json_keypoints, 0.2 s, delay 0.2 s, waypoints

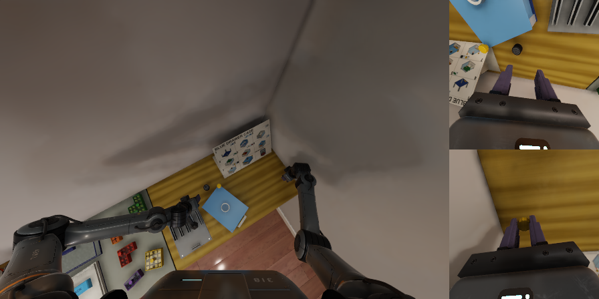R 403 -391 881, 1 -1 -100, -56 83 -1, 24. L 261 166 999, 36 -9 -93, -29 93 -21, 47. Base. Head 0 69. Camera 216 0 1846, 36 0 -93, 0 -100 0
{"right": {"points": [401.7, -390.5, 1001.3, 415.5, -409.6, 881.6, 390.4, -372.9, 881.1]}, "left": {"points": [218.5, 177.6, 1110.0, 251.5, 197.7, 991.6, 271.2, 135.0, 1005.5]}, "base": [0.0, 0.0, 0.000], "head": [0.000, 1.198]}

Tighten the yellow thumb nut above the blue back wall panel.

{"right": {"points": [361.6, -369.2, 1079.4, 392.8, -371.5, 963.2, 375.5, -362.1, 960.0]}, "left": {"points": [286.1, 97.2, 1112.6, 302.4, 117.2, 990.7, 321.6, 53.8, 1001.4]}, "head": [-0.008, 1.199]}
